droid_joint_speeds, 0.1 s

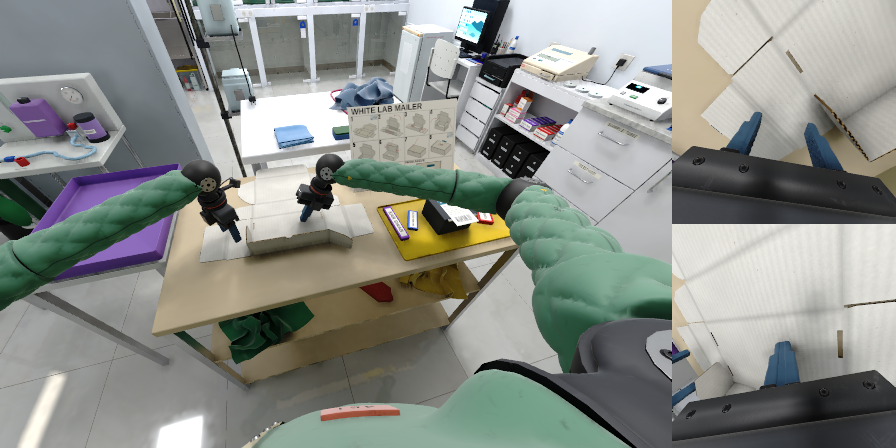R joints 62 41 -77 104 -98 65 -122, 736 -54 835, 1 46 -89, -1 -89 -46, 0. L joints 61 46 -71 111 72 -93 8, 699 178 862, -2 -3 -100, -80 -59 3, 60. Torso joints 686. Base. Head -14 47. Camera 137 -19 1445, 66 -16 -74, -24 -97 0

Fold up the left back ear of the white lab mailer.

[0.00, 0.00, 0.00, 0.00, 0.00, 0.00, 0.00, 1.00, -0.01, -0.08, 0.09, -0.19, -0.03, -0.02, 0.59, 0.45, 0.000, 0.000, 0.000, 0.00, 0.00, 0.00]
